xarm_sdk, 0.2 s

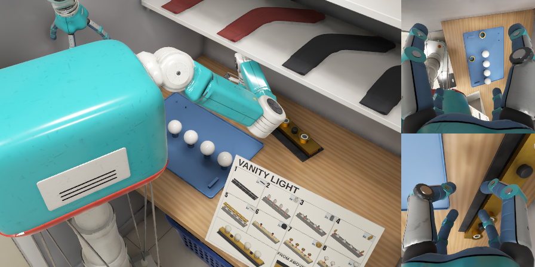R 158 -667 105, -5 -14 -99, -37 -92 15, 51, tips 0 -32 123, 32 0 123, 0 32 123, -32 0 123. L 272 -141 510, 32 -19 -93, 78 -50 37, 126, tips 0 73 123, 73 0 123, 0 -73 123, -73 0 123. Base. Camera -698 70 1157, 58 -36 -73, -51 -86 2
right.set_servo_cartesian([157.8, -666.9, 105.1, 171.5, -0.3, -22.2])
right.set_gripper_position(341)
right.move_thumb(0.0, -31.7, 123.4)
right.move_index(32.0, 0.0, 123.3)
right.move_middle(0.0, 32.3, 123.0)
right.move_ring(-31.9, 0.0, 123.1)
left.set_servo_cartesian([271.7, -140.9, 510.1, 158.3, -0.9, 57.6])
left.set_gripper_position(850)
left.move_thumb(0.0, 72.7, 123.1)
left.move_index(72.8, 0.0, 123.1)
left.move_middle(0.0, -72.8, 123.1)
left.move_ring(-72.8, 0.0, 123.1)
base.move(0.0, 0.0, 0.0)

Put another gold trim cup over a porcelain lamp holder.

right.set_servo_cartesian([177.1, -634.6, 107.9, 171.9, 1.7, -13.2])
right.set_gripper_position(344)
right.move_thumb(0.0, -31.6, 123.3)
right.move_index(32.6, 0.0, 123.2)
right.move_middle(0.0, 32.0, 123.0)
right.move_ring(-32.0, 0.0, 123.0)
left.set_servo_cartesian([271.7, -140.8, 510.0, 158.3, -0.8, 57.6])
